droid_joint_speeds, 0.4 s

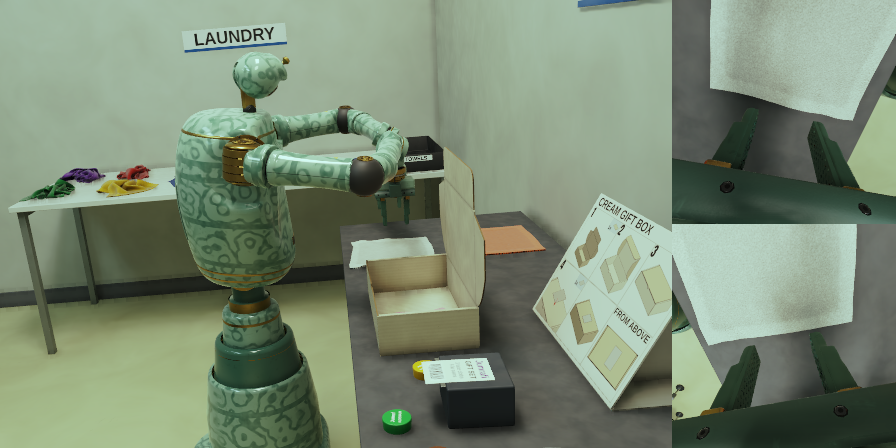R joints 89 26 -84 103 122 -115 26, 450 -79 128, -1 0 -100, 100 -2 -1, 50. L joints 100 31 -97 105 122 -101 14, 452 109 128, 0 -1 -100, -100 2 0, 50. Torso joints 337. Base. Camera 269 -1857 638, 1 96 -27, 100 -3 -8

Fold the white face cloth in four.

[-0.09, -0.01, -0.02, 0.00, -0.12, 0.05, -0.01, 0.55, -0.09, -0.02, -0.02, -0.03, -0.10, 0.04, -0.02, 0.55, 0.000, 0.000, 0.000, 0.000]
